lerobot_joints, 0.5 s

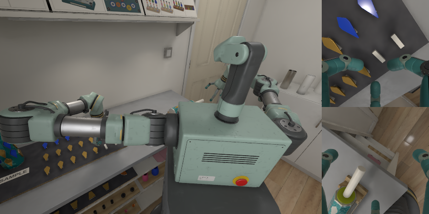R joints 96 24 -100 46 -96 80 -42, 726 -211 135, 29 24 -93, -72 -59 -37, 138, tips 0 -77 147, 67 39 147, -67 39 147. L joints 60 109 -74 129 -117 88 -69, 229 500 66, 0 0 -100, 42 -91 0, 43, tips 0 29 132, 26 -15 133, -25 -15 133. Torso joints 326. Base. Camera -335 196 659, 84 0 -54, 3 -100 5
{"right_j1.pos": 95.9, "right_j2.pos": 24.4, "right_j3.pos": -100.0, "right_j4.pos": 46.1, "right_j5.pos": -96.4, "right_j6.pos": 79.7, "right_j7.pos": -42.4, "right_grip.pos": 97, "right_thumb_x.pos": 0.0, "right_thumb_y.pos": -77.0, "right_thumb_z.pos": 146.5, "right_index_x.pos": 66.7, "right_index_y.pos": 38.6, "right_index_z.pos": 146.7, "right_middle_x.pos": -66.7, "right_middle_y.pos": 38.6, "right_middle_z.pos": 146.7, "left_j1.pos": 59.5, "left_j2.pos": 108.6, "left_j3.pos": -74.1, "left_j4.pos": 129.2, "left_j5.pos": -116.7, "left_j6.pos": 87.7, "left_j7.pos": -68.9, "left_grip.pos": 30, "left_thumb_x.pos": 0.0, "left_thumb_y.pos": 29.5, "left_thumb_z.pos": 132.4, "left_index_x.pos": 25.7, "left_index_y.pos": -14.9, "left_index_z.pos": 132.6, "left_middle_x.pos": -25.2, "left_middle_y.pos": -14.5, "left_middle_z.pos": 132.6, "t1.pos": 325.7, "forward.pos": 0.0, "left.pos": 0.0, "turn_left.pos": 0.0}

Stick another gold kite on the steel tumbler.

{"right_j1.pos": 95.8, "right_j2.pos": 24.4, "right_j3.pos": -100.0, "right_j4.pos": 46.0, "right_j5.pos": -96.4, "right_j6.pos": 79.7, "right_j7.pos": -42.5, "right_grip.pos": 97, "right_thumb_x.pos": 0.0, "right_thumb_y.pos": -76.6, "right_thumb_z.pos": 146.3, "right_index_x.pos": 66.3, "right_index_y.pos": 38.9, "right_index_z.pos": 146.5, "right_middle_x.pos": -66.3, "right_middle_y.pos": 38.0, "right_middle_z.pos": 146.5, "left_j1.pos": 60.1, "left_j2.pos": 112.3, "left_j3.pos": -86.3, "left_j4.pos": 123.7, "left_j5.pos": -115.1, "left_j6.pos": 75.0, "left_j7.pos": -63.4, "left_grip.pos": 30, "left_thumb_x.pos": 0.0, "left_thumb_y.pos": 29.2, "left_thumb_z.pos": 132.2, "left_index_x.pos": 26.0, "left_index_y.pos": -15.6, "left_index_z.pos": 132.6, "left_middle_x.pos": -25.3, "left_middle_y.pos": -14.5, "left_middle_z.pos": 132.5, "t1.pos": 325.8, "forward.pos": 0.2, "left.pos": 0.1, "turn_left.pos": 0.0}
